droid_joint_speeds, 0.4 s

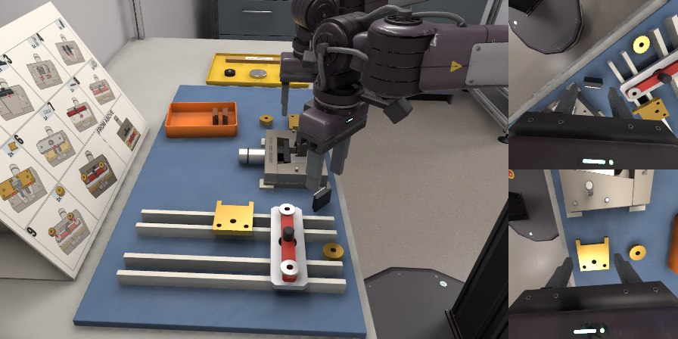R joints -3 2 -12 87 -15 -83 -64, 417 -141 50, 0 1 -100, 100 1 0, 70. L joints -5 3 -9 93 -40 -87 8, 398 133 79, 0 0 -100, 66 75 0, 52. Torso joints 943. Base. Camera 490 641 450, 3 -81 -59, -100 -5 2

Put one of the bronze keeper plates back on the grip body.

[0.00, 0.00, 0.00, 0.00, 0.00, 0.00, 0.00, 0.36, 0.01, 0.05, -0.03, -0.06, -0.01, 0.08, -0.03, 0.53, 0.000, 0.000, 0.000, 0.000]
